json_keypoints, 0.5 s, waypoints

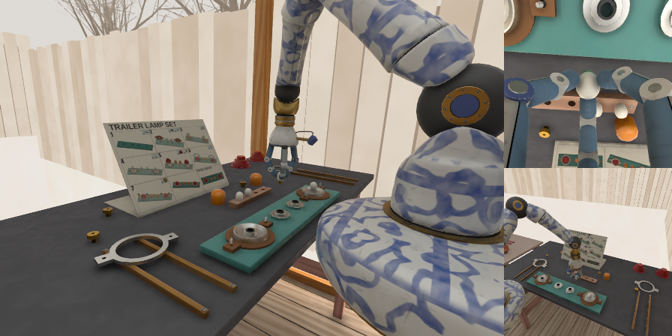R 460 -241 109, 1 -1 -100, 44 90 0, 20, tips 0 -18 146, 16 9 145, -15 9 146. Base. Camera 92 486 319, 53 -81 -23, -83 -56 3
{"arm": {"points": [458.5, -240.6, 229.3, 451.3, -259.4, 109.3, 469.0, -223.5, 109.3], "thumb": [0.0, -18.2, 145.7], "index": [16.0, 8.9, 145.4], "middle": [-15.2, 8.8, 145.5]}, "base": [0.0, 0.0, 0.000]}

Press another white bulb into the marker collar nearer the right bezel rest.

{"arm": {"points": [396.3, -224.4, 200.4, 390.6, -236.3, 80.4, 403.1, -214.5, 80.3], "thumb": [0.0, -16.1, 144.5], "index": [12.0, 7.4, 143.9], "middle": [-11.7, 6.4, 144.0]}}
